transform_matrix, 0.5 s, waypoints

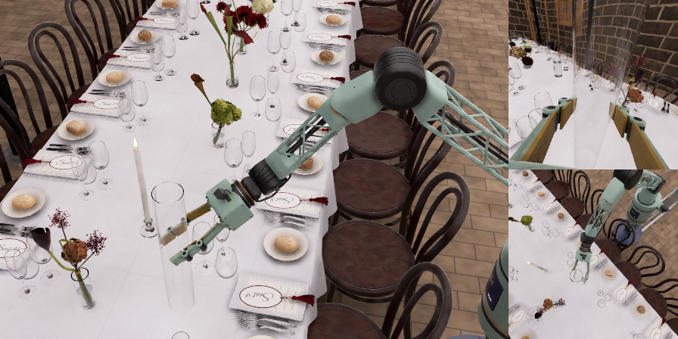R 1110 232 337, 71 55 -45, 61 -79 0, 82. Base. Camera 687 1267 1574, 14 -75 -65, -98 -19 1
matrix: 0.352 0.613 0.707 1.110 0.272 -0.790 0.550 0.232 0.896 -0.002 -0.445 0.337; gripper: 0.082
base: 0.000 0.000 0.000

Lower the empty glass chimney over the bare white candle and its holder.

matrix: 0.375 0.524 0.765 1.111 0.230 -0.852 0.470 0.231 0.898 0.000 -0.440 0.544; gripper: 0.072
